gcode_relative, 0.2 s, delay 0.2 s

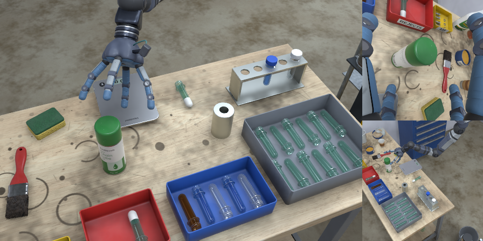R 330 537 1114, 41 67 -61, 85 -52 0, 150, tips 0 -86 147, 86 0 147, 0 86 147, -86 0 147. Base. Camera 453 1230 1824, -26 -61 -75, -93 37 2

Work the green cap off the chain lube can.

G91 G1 X11.7 Y9.4 Z-12.0 A-2.9 B1.6 C-0.6 S150.1
M100 (thumb) 0.0 3.4 0.0
M100 (index) -3.4 0.0 -0.1
M100 (middle) 0.0 -3.4 0.0
M100 (ring) 3.4 0.0 0.0
